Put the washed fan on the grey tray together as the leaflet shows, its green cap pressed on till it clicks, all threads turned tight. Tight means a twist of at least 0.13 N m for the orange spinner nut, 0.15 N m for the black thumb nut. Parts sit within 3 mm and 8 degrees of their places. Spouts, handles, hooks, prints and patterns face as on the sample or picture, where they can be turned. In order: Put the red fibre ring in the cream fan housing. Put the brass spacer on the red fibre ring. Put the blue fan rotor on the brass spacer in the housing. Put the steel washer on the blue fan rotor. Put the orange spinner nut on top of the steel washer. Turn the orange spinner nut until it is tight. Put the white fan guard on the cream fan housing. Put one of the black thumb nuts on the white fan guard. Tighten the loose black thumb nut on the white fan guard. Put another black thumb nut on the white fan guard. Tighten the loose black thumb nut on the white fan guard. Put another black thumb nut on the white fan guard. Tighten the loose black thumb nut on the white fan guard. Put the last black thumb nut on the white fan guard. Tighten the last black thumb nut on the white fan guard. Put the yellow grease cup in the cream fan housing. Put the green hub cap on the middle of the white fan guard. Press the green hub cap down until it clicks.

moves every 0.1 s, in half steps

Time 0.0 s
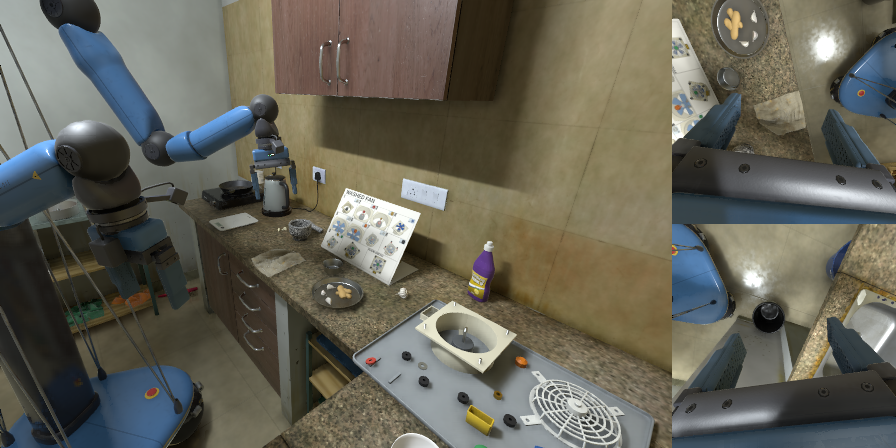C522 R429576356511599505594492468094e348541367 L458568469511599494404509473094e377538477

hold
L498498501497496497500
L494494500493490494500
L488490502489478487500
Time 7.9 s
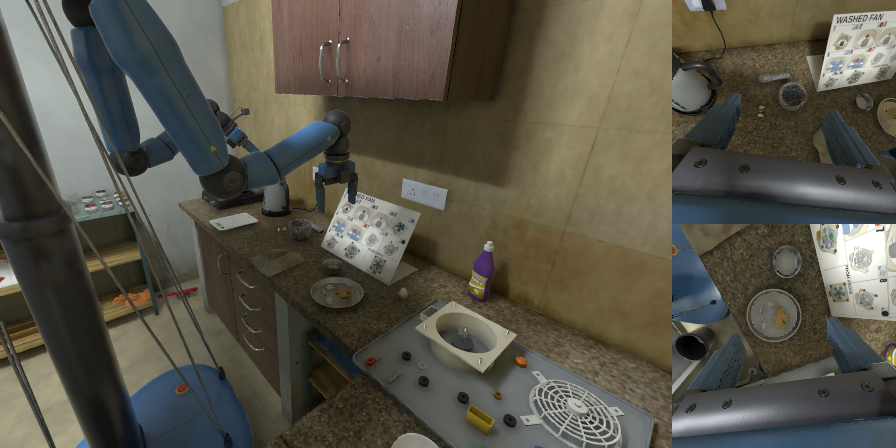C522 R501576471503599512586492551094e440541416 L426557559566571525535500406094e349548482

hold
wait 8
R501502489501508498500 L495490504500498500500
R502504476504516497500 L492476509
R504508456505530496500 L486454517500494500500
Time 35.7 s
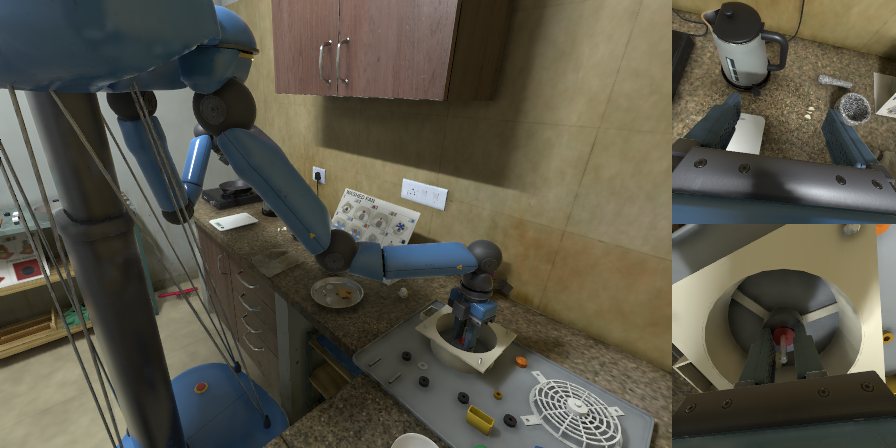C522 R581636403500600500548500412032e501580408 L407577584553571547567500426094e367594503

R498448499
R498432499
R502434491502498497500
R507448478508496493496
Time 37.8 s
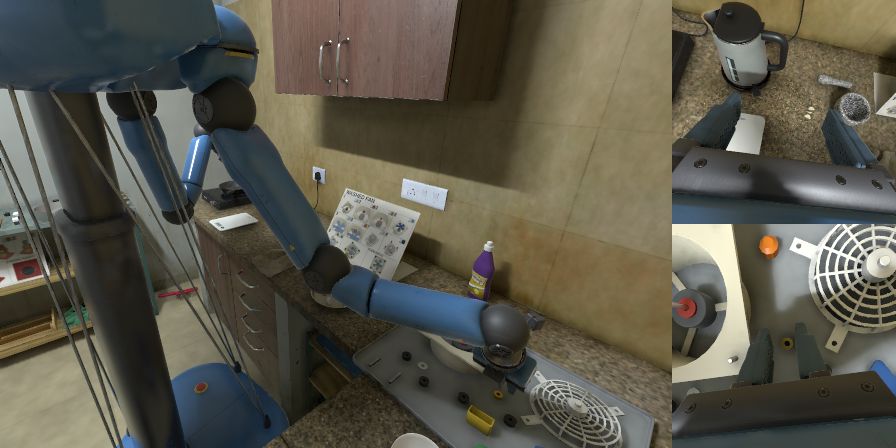C522 R590635372537587533566500425028e496579387 L407577583553571547567500426094e367594503

R500508500
R498518499
R498522499501500498500
R500522500
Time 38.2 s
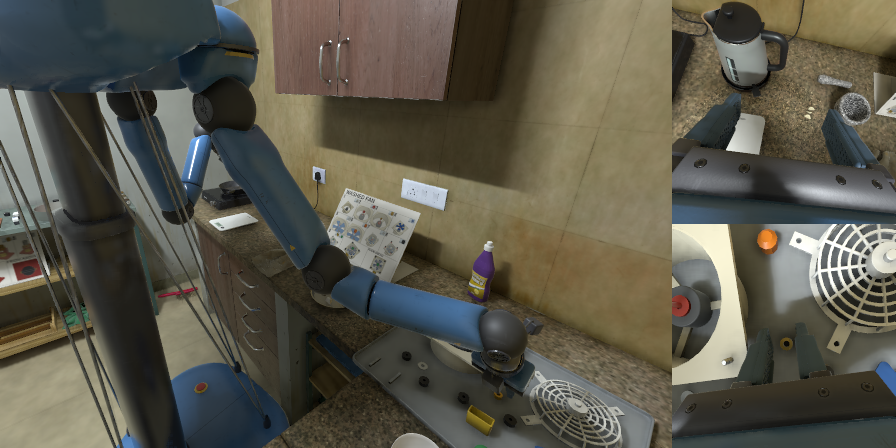C522 R590638372538587533566500425028e496579387 L407577583553571547567500426094e367594503

R500522500
R500518500
R500510500
hold
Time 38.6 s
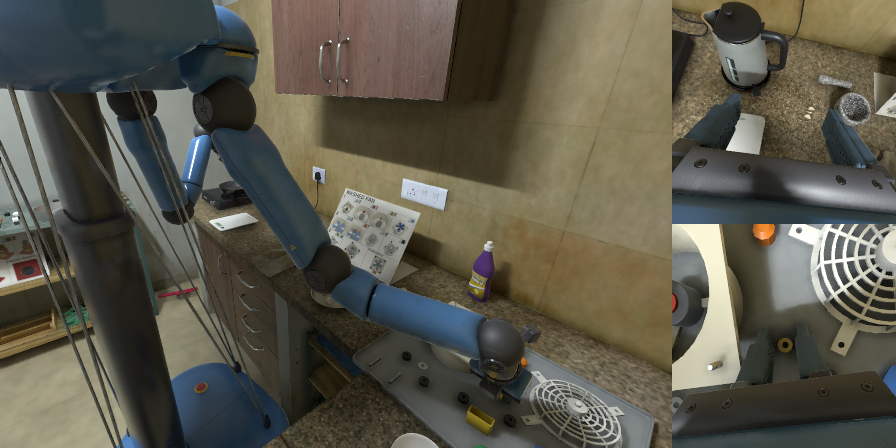C522 R590642372538586533566500425028e497579387 L407577583553571547567500426094e367594503

hold
R499498502500500500485
hold
R500500500
hold
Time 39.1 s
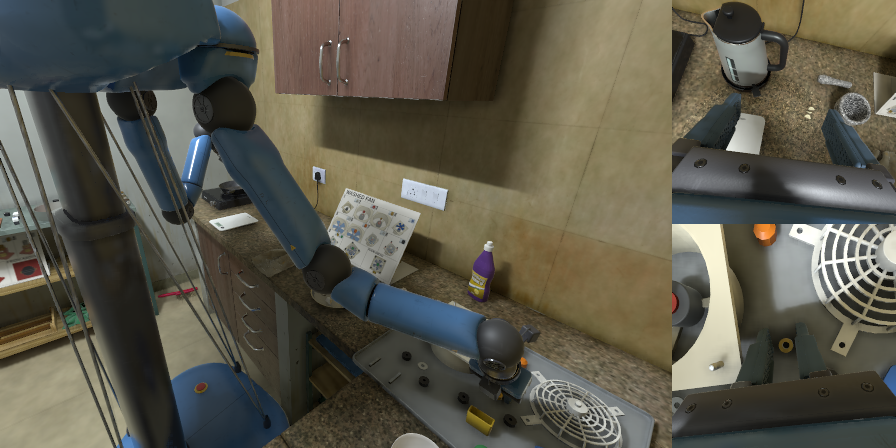C522 R590642372538586533566500425023e497579387 L407577583553571547567500426094e367594503

hold
hold
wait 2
R500486500
R500468500
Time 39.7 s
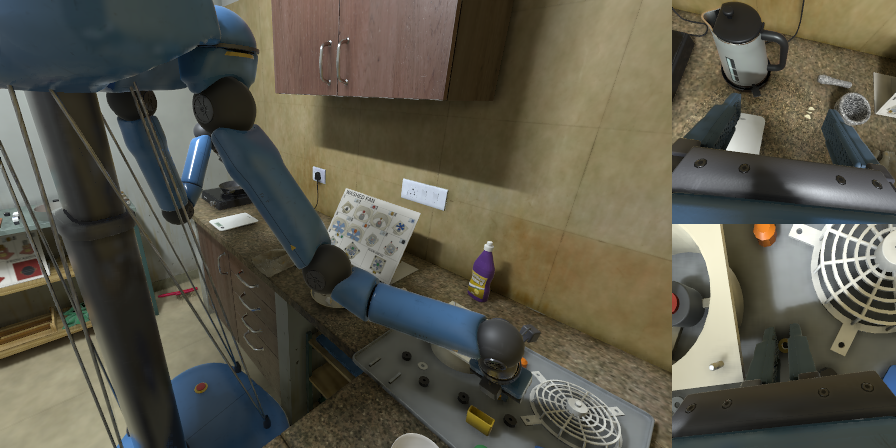C522 R590641372538586533566500425016e496579387 L407577583553571547567500426094e367594503

R500446500
R499428502
R496424512500504500500
R494432525499508502500
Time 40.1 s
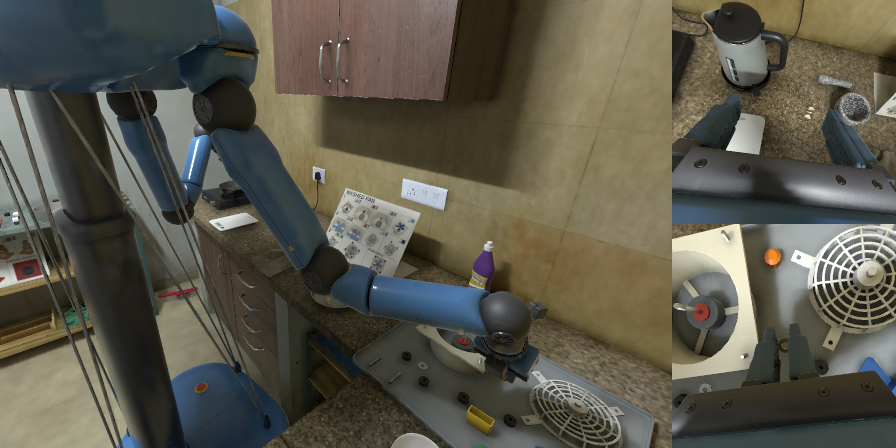C522 R590627373538586533565500424016e495580388 L407577583553571547567500426094e367594503

R489452547499512502500
R488470566500518500500
R483492582502524501500
R481504591502526501500
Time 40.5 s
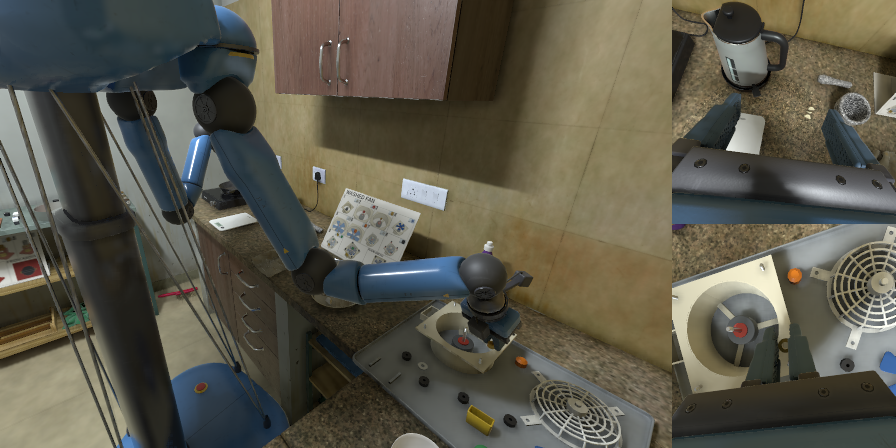C522 R587619386542587527554500416016e489586396 L407577583553571547567500426094e367594503

R482510590501524498500
R485512576501522498500
R489514552500514500500
R494514528500508500500
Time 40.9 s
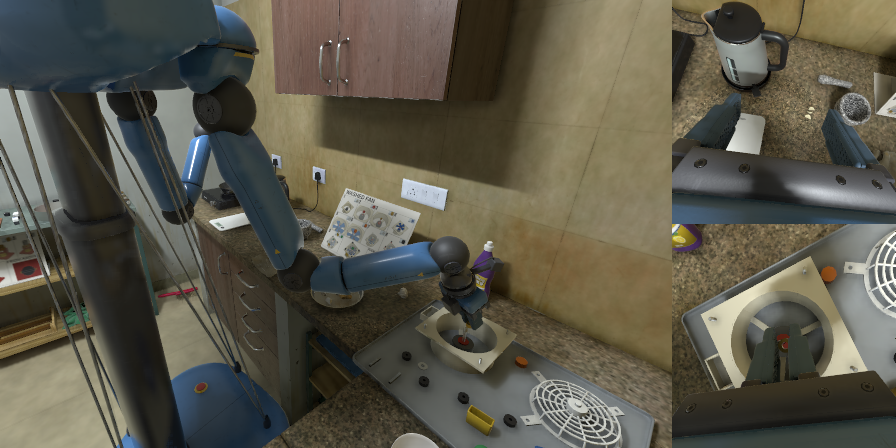C522 R583622403546587520540500409016e480591405 L407577584553571547567500426094e367594503

R497510510
hold
hold
hold
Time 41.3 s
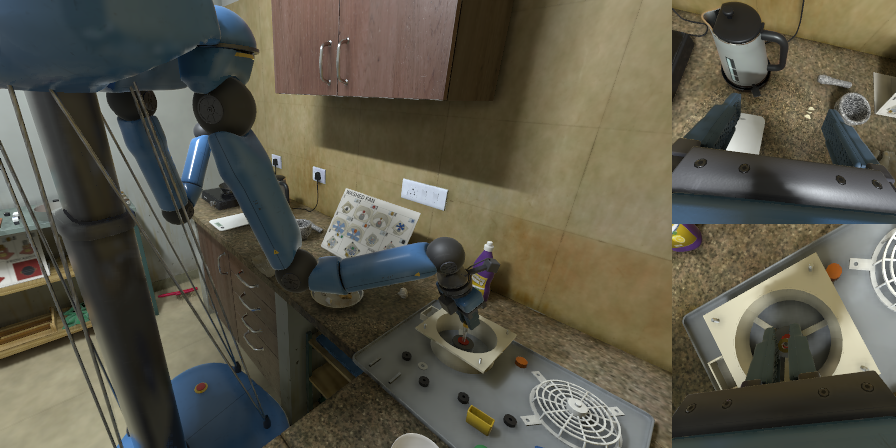C522 R583623404546587519539500408016e479591406 L407577583553571547567500426094e367594503

R500504500
R503510500
R501516498
R500520500
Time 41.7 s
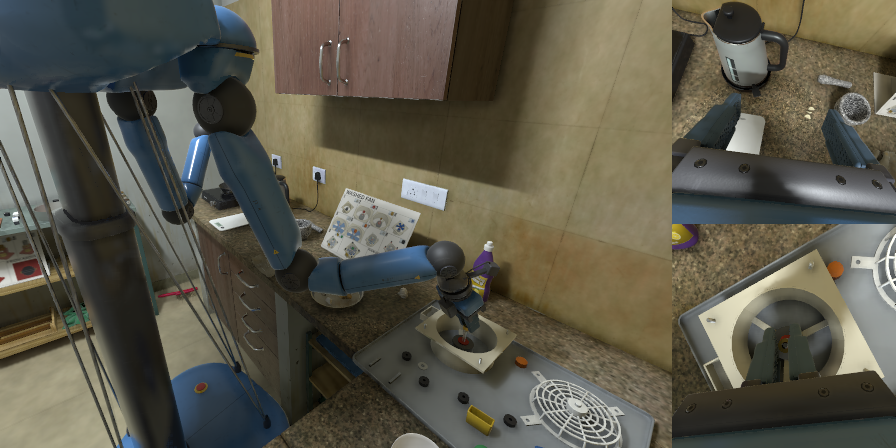C522 R583626404546587519539500408016e479591406 L407577583553571547567500426094e367594503

R500530500
R500536500
R500532500
R500526500
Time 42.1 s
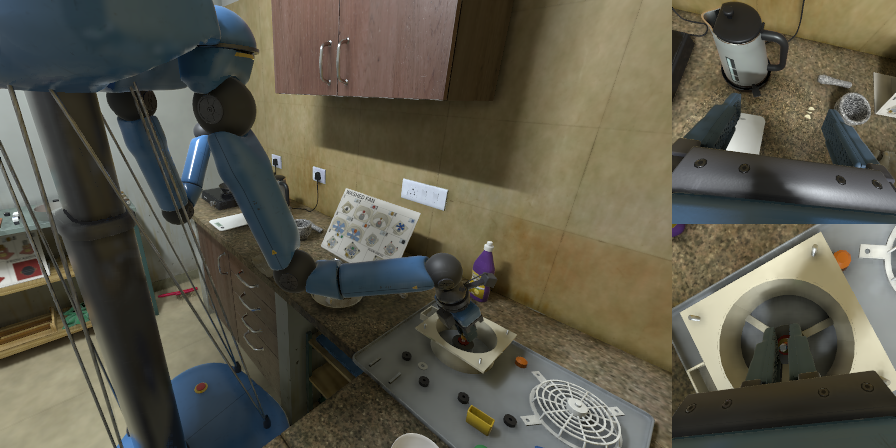C522 R583633404546587519539500408016e478592406 L407577583553571547567500426094e367594503

R497516500
hold
R500500500
hold
R500498500500500500508
hold
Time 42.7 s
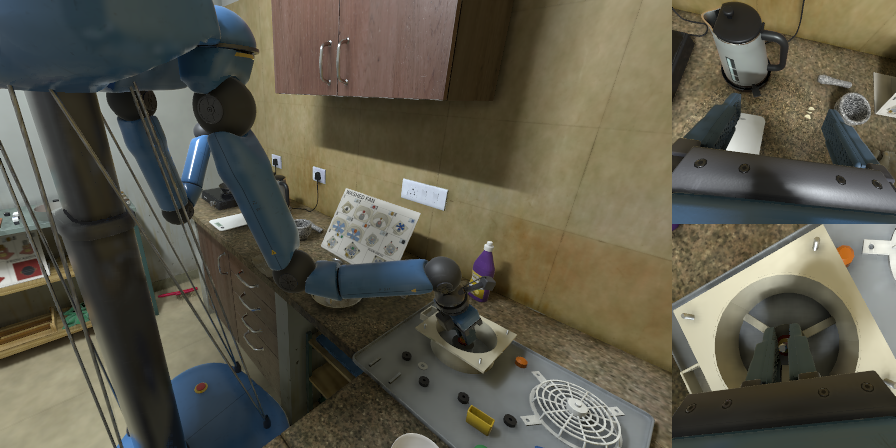C522 R583635404546587519539500408016e478592406 L407577583553571547567500426094e367594503

hold
hold
R500498500
R500486500
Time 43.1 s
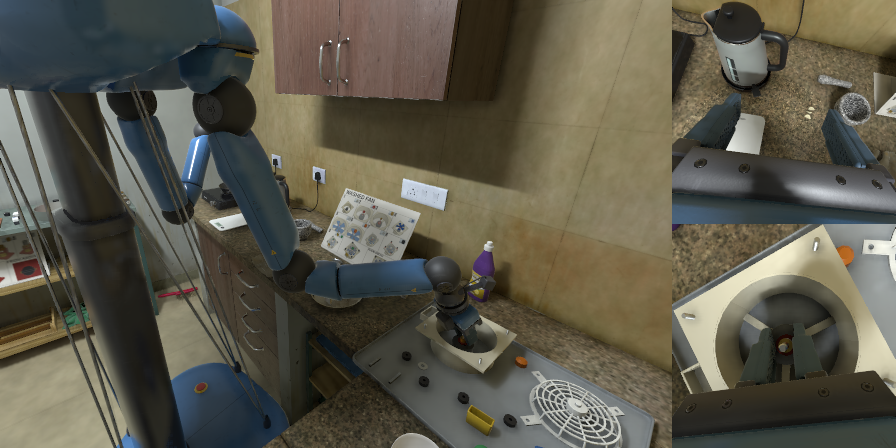C522 R583635404546587519539500408024e478592406 L407577583553571547567500426094e367594503

R500468500
R501452498
R501446496
R503462480500506500500
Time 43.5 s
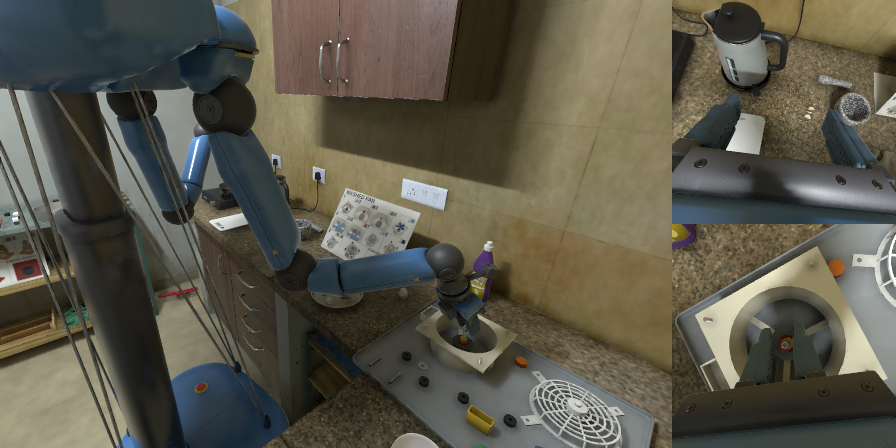C522 R583625404546587519539500408024e479591405 L407577583553571547567500426094e367594503

R506484459500512503521
R511500433500518503500
R516508409500522503500
R518510396500526503500
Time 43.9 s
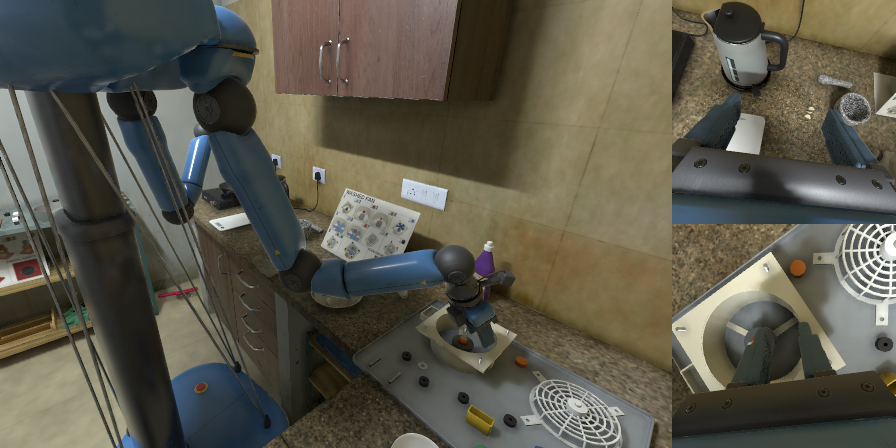C522 R586624390547587514527501404042e483590402 L407577584553571547567500426094e367594503

R518510393499528502500
R519510392499530502500
R518510390499530502500
R516508392497528500500
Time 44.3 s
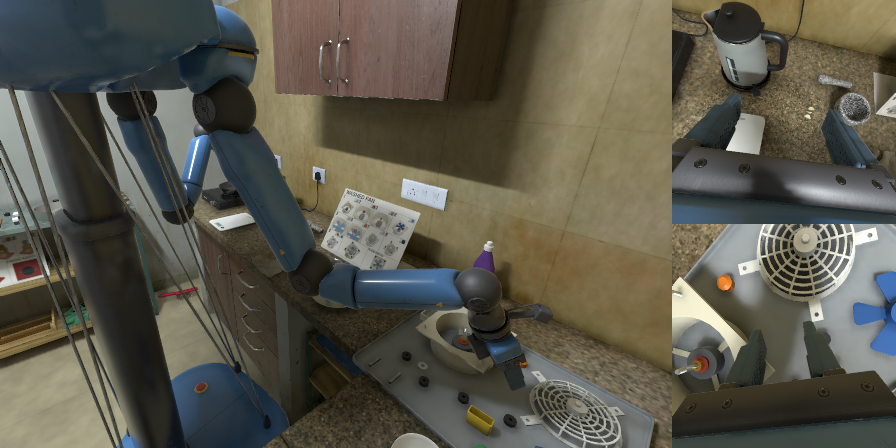C522 R590627366547588503505501400045e489585394 L407577583553571547567500426094e367594503

R518508393498528499500
R518508393498530499500
R517510395498528496500
R516510399498526496500
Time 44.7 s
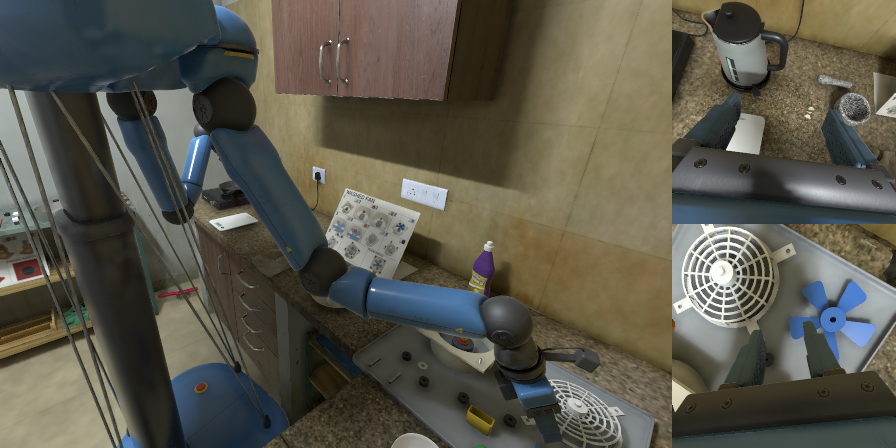C522 R594629342548587493484500401045e495579385 L407577583553571547567500426094e367594503

R515510411500524497500
R511512438500518497500
R507514465498510499500
R502508487498504499500
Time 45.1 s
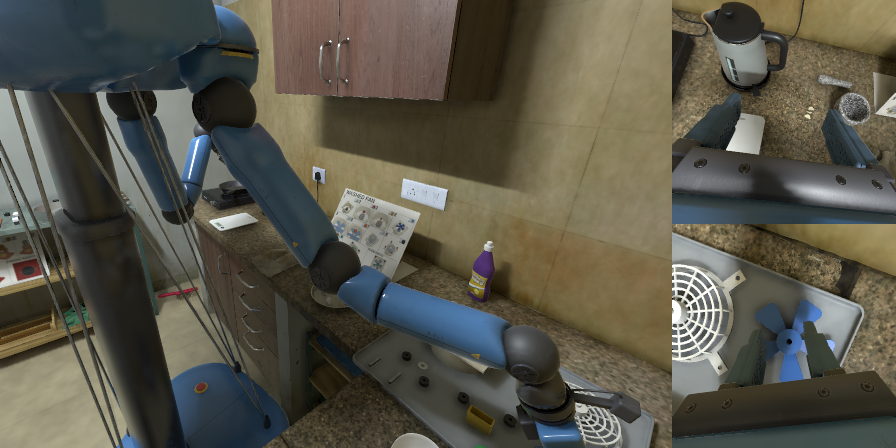C522 R596632328548587486471501404045e501572378 L407577583553570547567500426094e367594503

hold
hold
hold
R500508500
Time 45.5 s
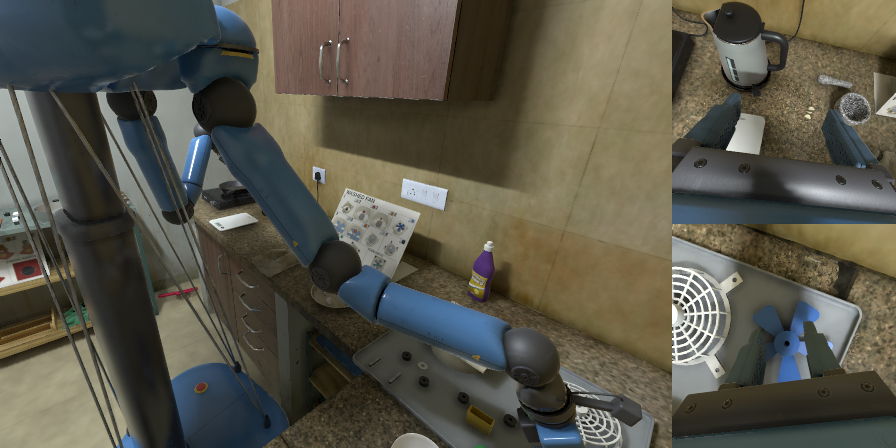C522 R596632327548587485470500404045e500572378 L407577583553571547567500426094e367594503

R500518500
R499522502
R500522500
R500522500
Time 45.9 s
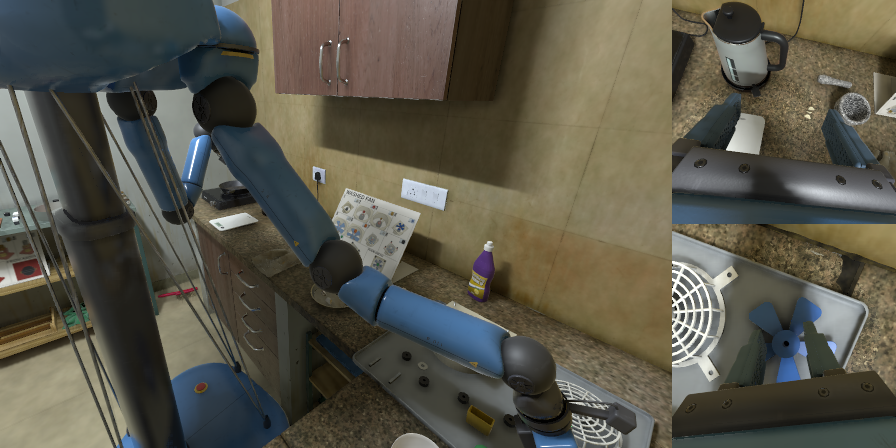C522 R596636328548587485470500404045e501571377 L407577583553571547567500426094e367594503

R500518500
hold
hold
R499500502500500500484
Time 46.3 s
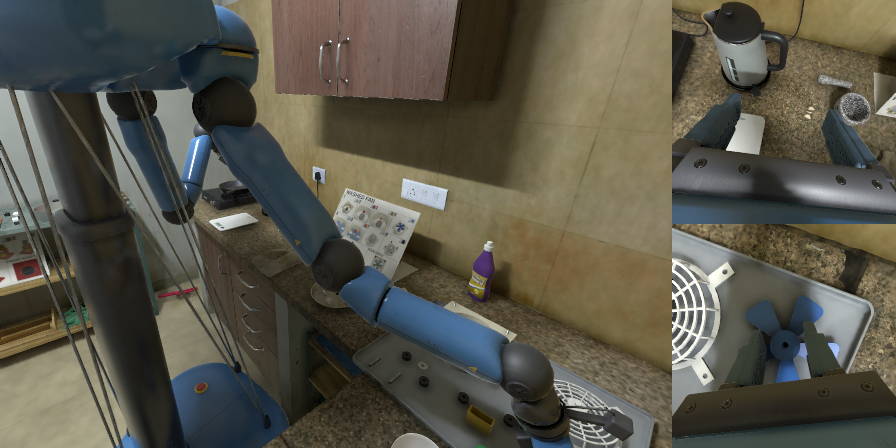C522 R596639327548586485470500404045e502571377 L407577583553571547567500426094e367594503

hold
R500500500
hold
hold
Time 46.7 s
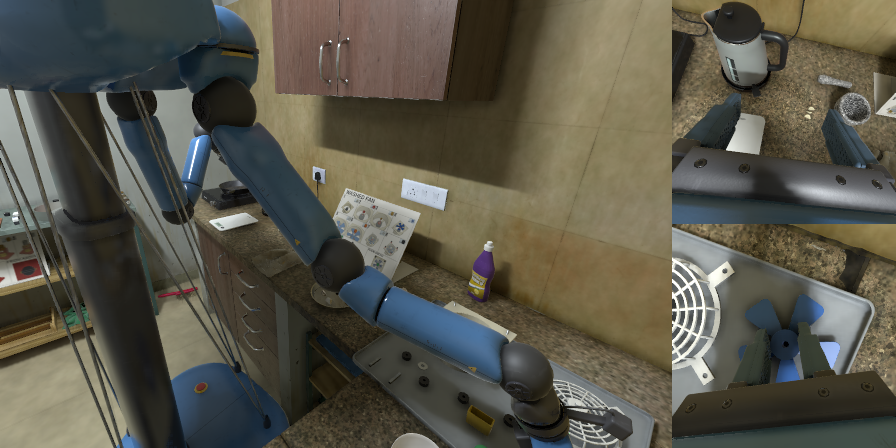C522 R596639328548587485470500404033e502571377 L407577583553571547567500426094e367594503

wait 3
R500484500
R500464500
R500440500
R499422504500498500500
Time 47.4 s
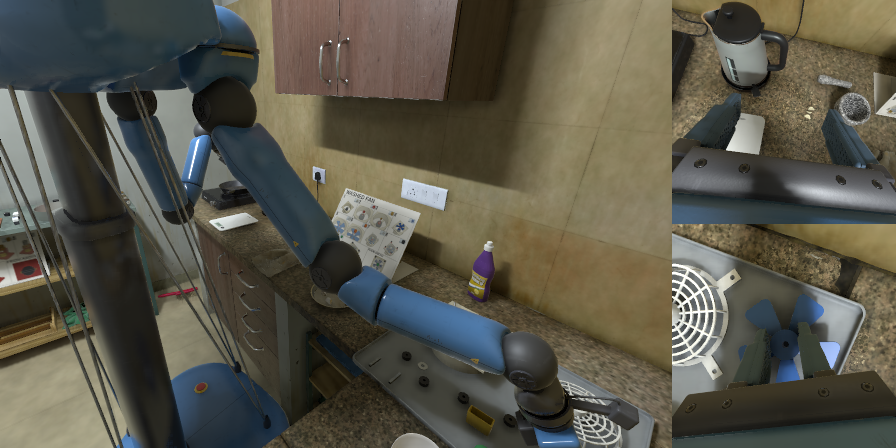C522 R596632328548586485470500404033e500572378 L407577583553571547567500426094e367594503

R496420519500492503500
R492430537499486504500
R490454563500474507500
R486478588501464508500
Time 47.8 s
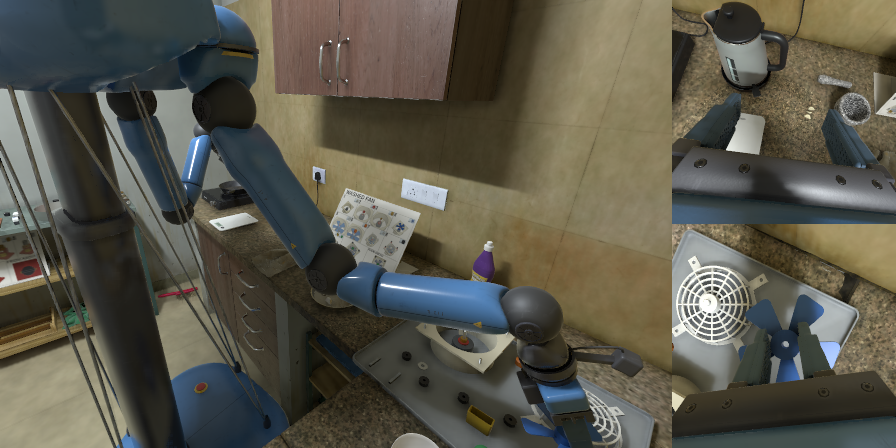C522 R595617336547588490482499402033e498575381 L407577583553571547567500426094e367594503

R483494602501456508500
R481502611501454506500
R482504614502452504500
R480506613502452504500
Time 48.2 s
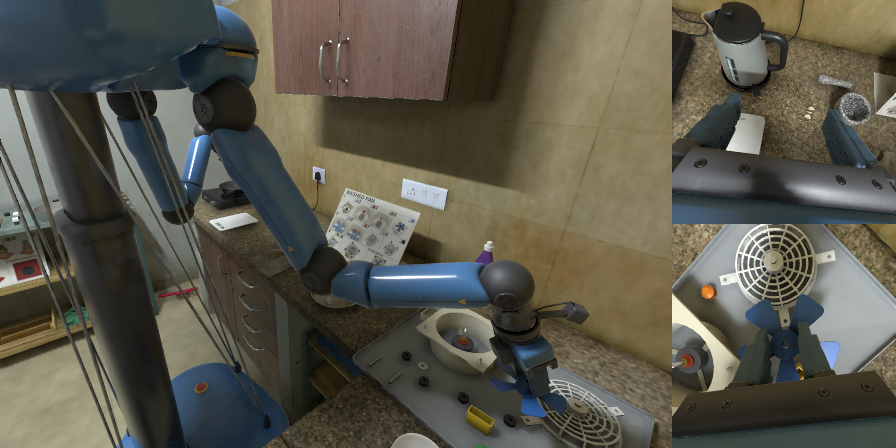C522 R591617359543590506515499401033e494581389 L407577583553571547567500426094e367594503

R480506613503450502500
R480504613504450498500
R480502613505452496500
R480504613505454496500
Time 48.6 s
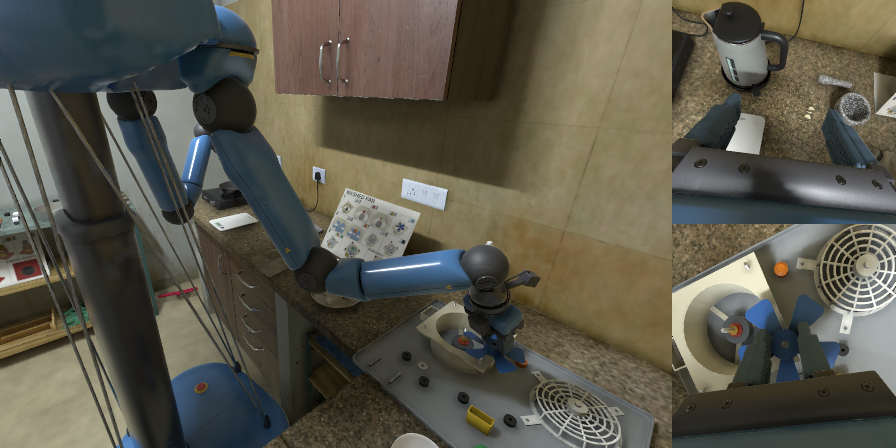C522 R586617384538589523550501413033e490585396 L407577583553571547567500426094e367594503

R482506604505456494500
R485508589506462492500
R489512562505474494500
R495512534502486497500
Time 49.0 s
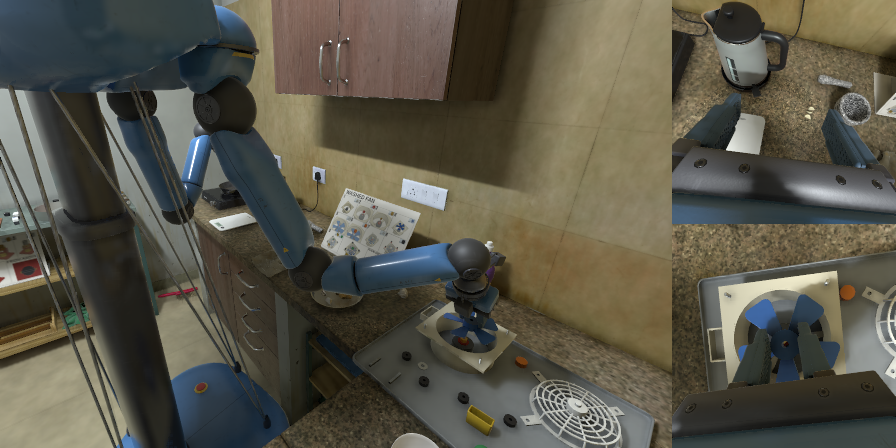C522 R583619403535587535572500430033e487587401 L407577584553571547567500426094e367594503

R498510513501494498500
hold
hold
R500498500
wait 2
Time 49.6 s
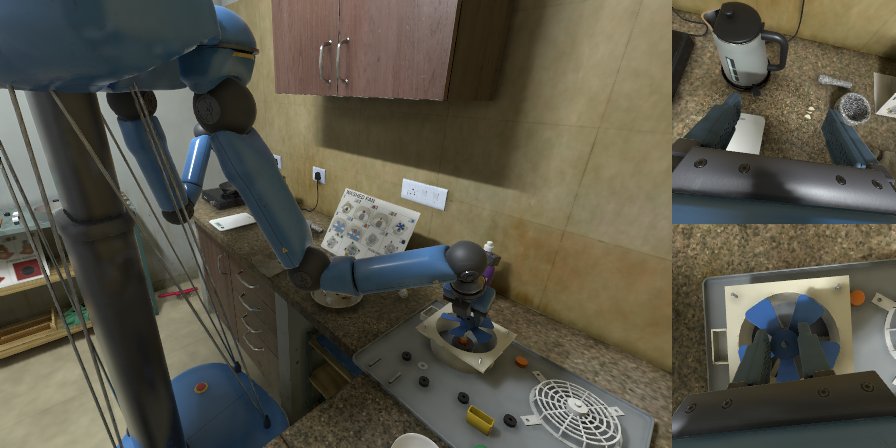C522 R583621405534586537573500432033e487588401 L407577583553571547567500426094e367594503

R498504499
R498508499
R500512500
R500514500
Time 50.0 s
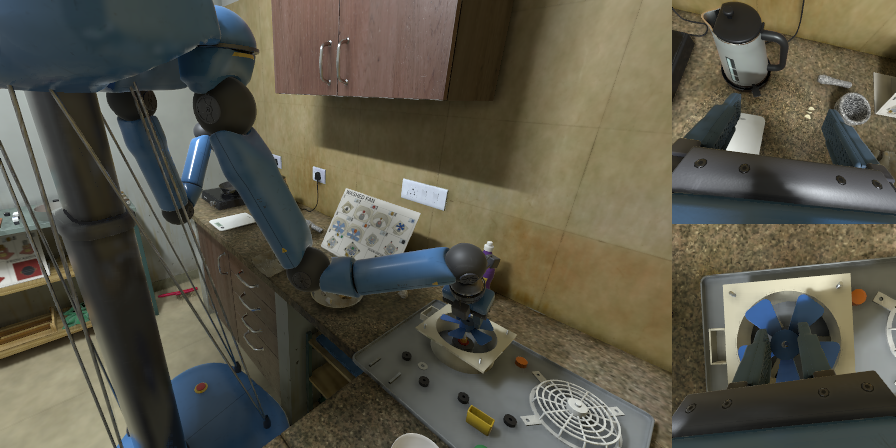C522 R583622405534586537573500432033e486588401 L407577583553571547567500426094e367594503

R500522500
R500528500
R498528499
R498524499
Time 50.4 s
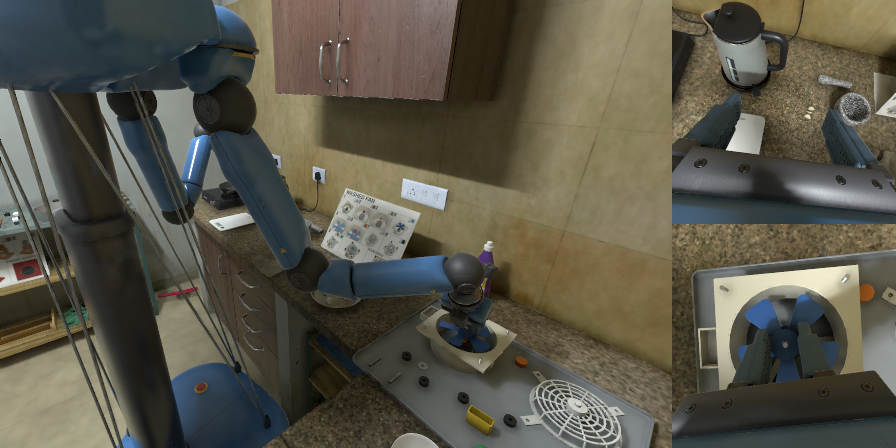C522 R583628405534586537573500432033e485588402 L407577583553571547567500426094e367594503

R500512500
hold
hold
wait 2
R500500500500500500510
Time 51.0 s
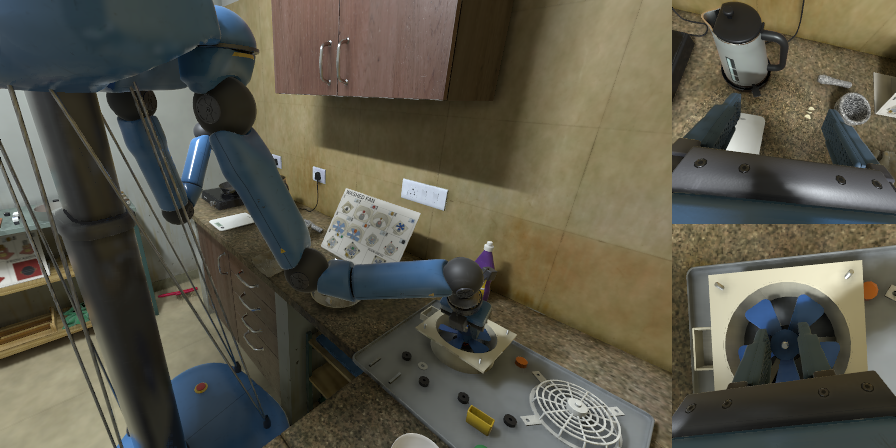C522 R583630405534586537573500432033e485589402 L407577583553571547567500426094e367594503

R500500500500500500508
hold
hold
R498496499
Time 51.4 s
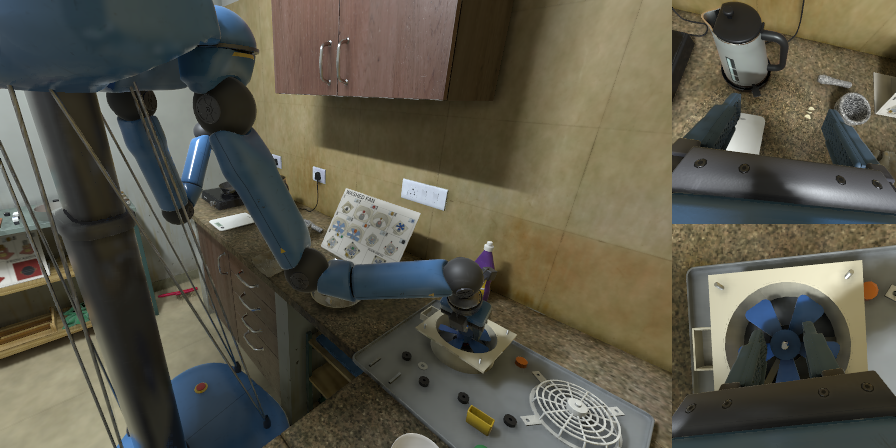C522 R583630405534586537573500432043e485589402 L407577583553571547567500426094e367594503

R498486499
R500472500
R498458499499502502500
R492454497499504504493
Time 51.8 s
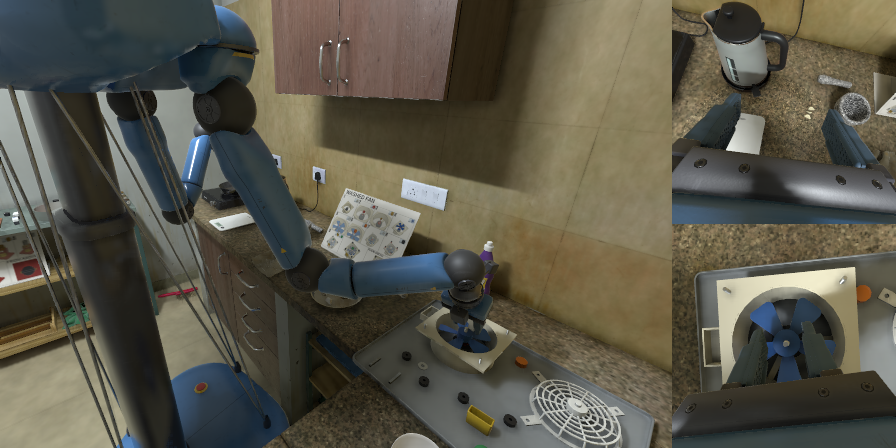C522 R582624404534587536573500431041e486588402 L407577583553571547567500426094e367594503

R478468489496514509500
R462482477494528515500
R441490465489544522500
R425492456485556526500
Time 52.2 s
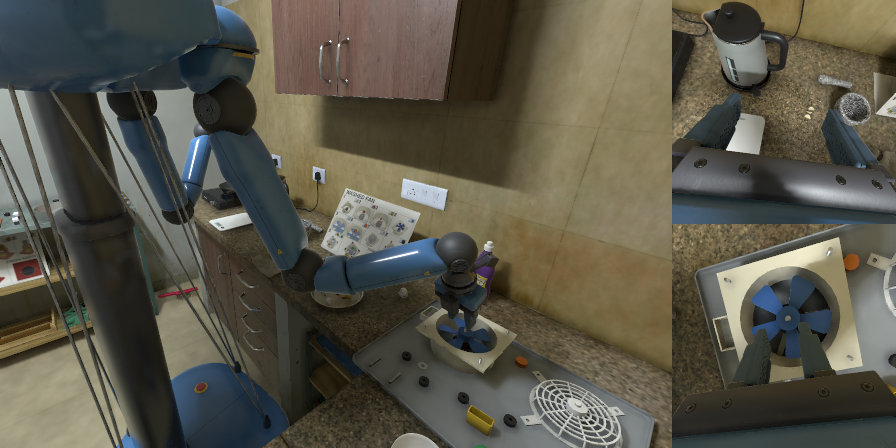C522 R574619400531592525557503418034e482590403 L407577583553571547567500426094e367594503

R419496454482560527500
R423504457482558524500
R435524466485546524500
R451546475489534524500
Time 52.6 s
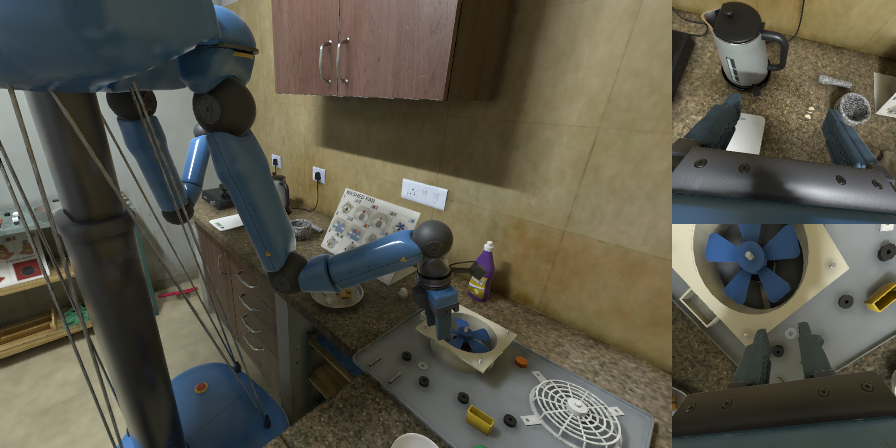C522 R559619392521598504522500402034e475593405 L407577583553571547567500426094e367594503

R469566484494520525500
R483574492499508524500
R493558500502502517500
R497536500503500510500
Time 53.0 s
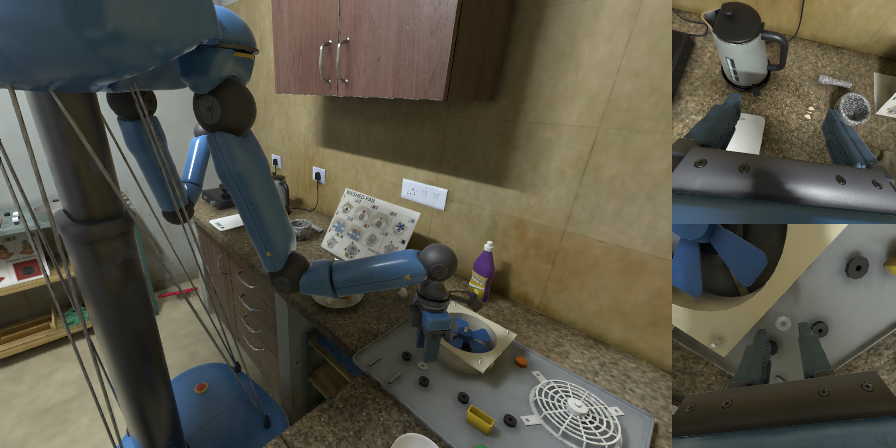C522 R553635389502600500509499400034e475593405 L407577583553571547567500426094e367594503

R499516502501500506500
hold
R500498500
hold
R500500500
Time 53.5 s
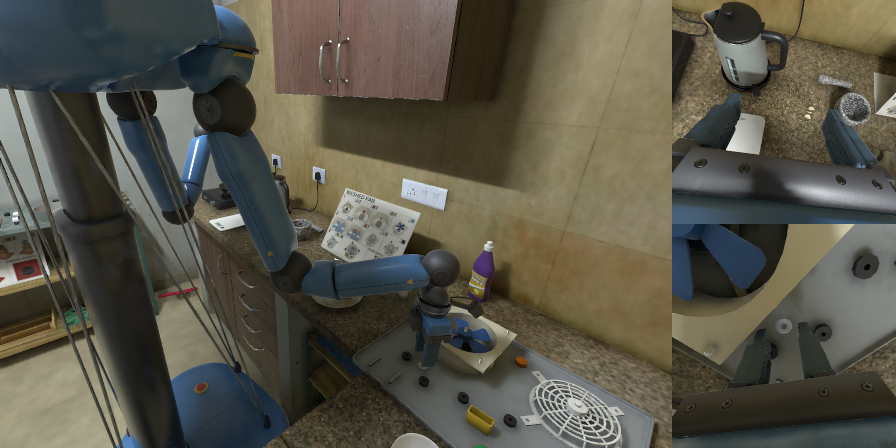C522 R553637389500600500509500400034e476592405 L407577583553571547567500426094e367594503

R500508500
R498518499
R498524499
R500524500
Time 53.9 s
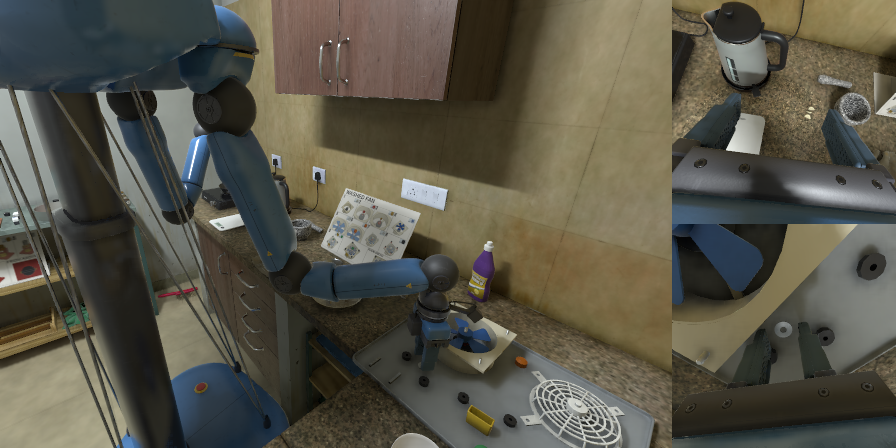C522 R553639389500600500509500400034e476593405 L407577583553571547567500426094e367594503

R500522500
R499518502
R500510500
hold
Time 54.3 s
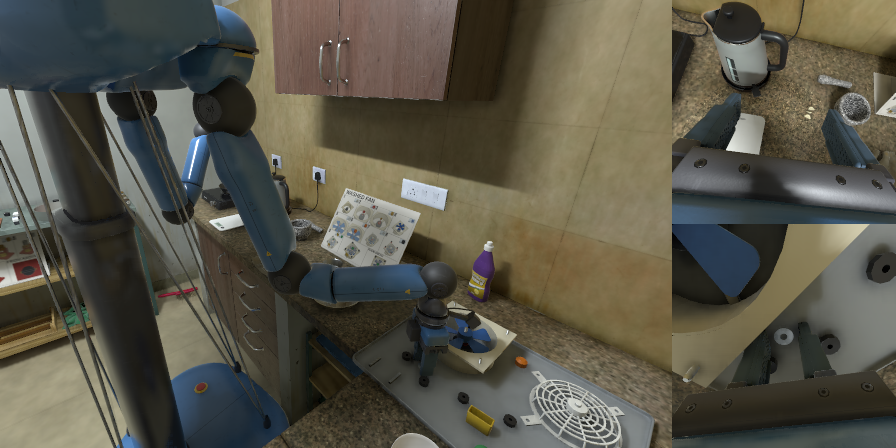C522 R553644389500600500509500400034e475593405 L407577583553571547567500426094e367594503

R500502500500500500485
hold
hold
hold
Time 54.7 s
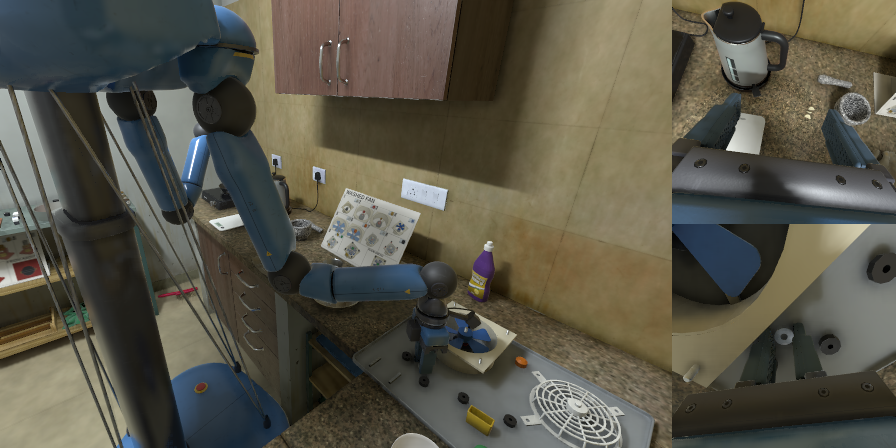C522 R553644389500600500510500400023e475593405 L407577583553571547567500426094e367594503

hold
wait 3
R501488498500500497500
R501470498498500493500
R503444500498500489500
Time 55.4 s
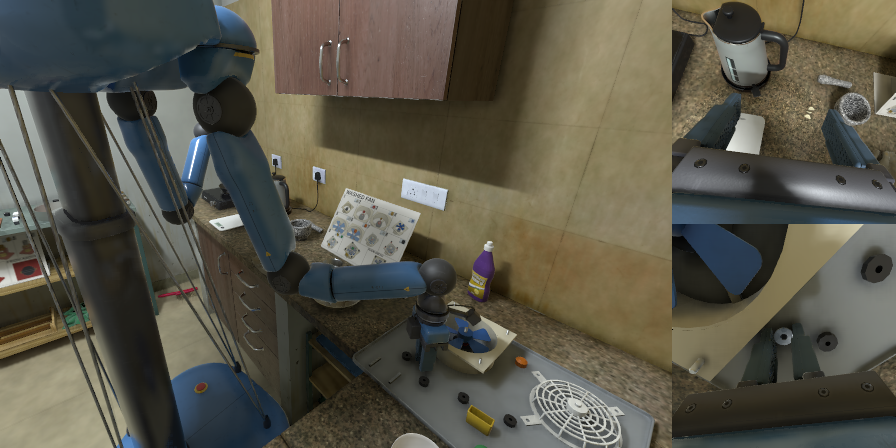C522 R553641389502600499509499400021e474593405 L408577583553571547567500426094e367594503

R503424500498500486500
R509414502496498485500
R516418505496496485500
R532438514496490492500
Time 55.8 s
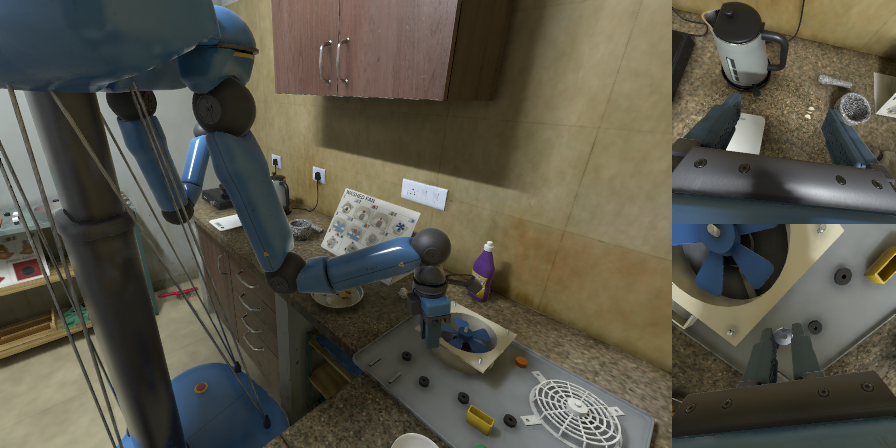C522 R555625389512599498510496401021e474593406 L407577583553570547567500426094e367594503

R548462523497486500500
R566490535500480510500
R579510542501474516500
R580522543502474517500
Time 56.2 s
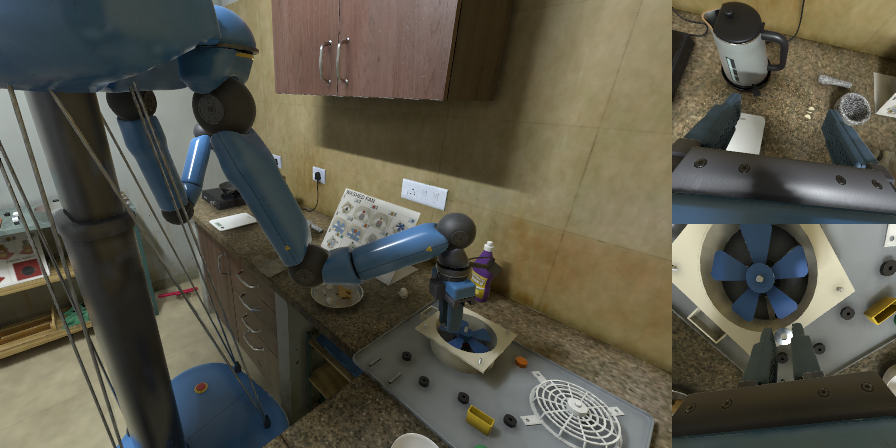C522 R569620396509600498526496403021e489587406 L407577583553571547567500426094e367594503

R573524540502476514500
R550522527503482510500
R526518515501490506500
R511512506
